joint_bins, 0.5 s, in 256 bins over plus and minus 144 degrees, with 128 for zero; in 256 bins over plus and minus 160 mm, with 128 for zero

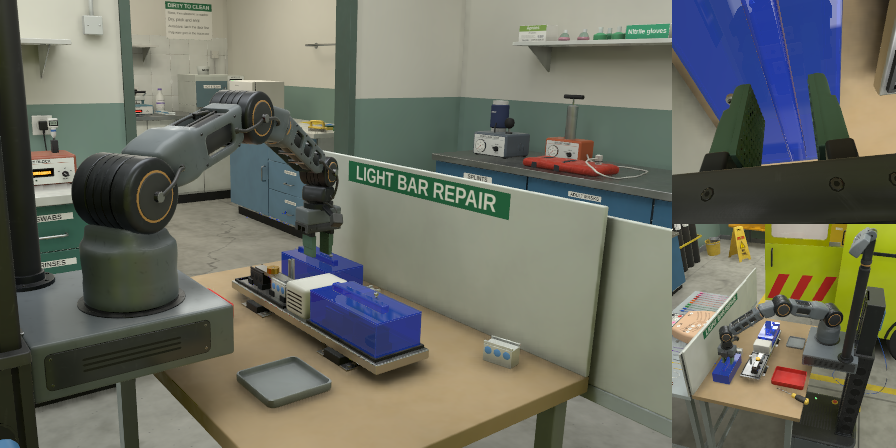R joints -28 66 55 0 59 117, 597 288 90, 0 0 -100, -100 -1 0, 35. Torso joints 581. Base. Camera -241 -951 513, 57 79 -23, 81 -58 2

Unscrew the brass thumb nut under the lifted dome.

127 110 157 128 117 139 94 128 128 128 128
